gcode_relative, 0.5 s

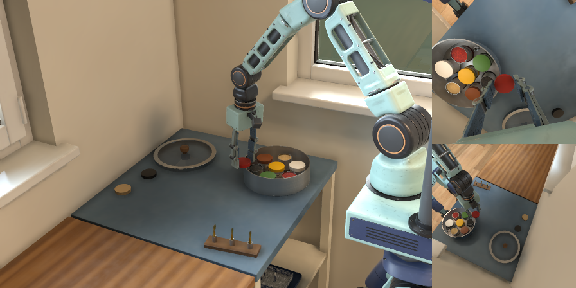R 520 -103 107, 7 -3 -100, 37 93 0, 50. Base. Camera -254 1245 990, 48 -74 -47, -85 -52 -5

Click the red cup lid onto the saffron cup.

G91 G1 X-101.7 Y-46.6 Z-0.7 A-0.2 B0.0 C-4.3 S40.4
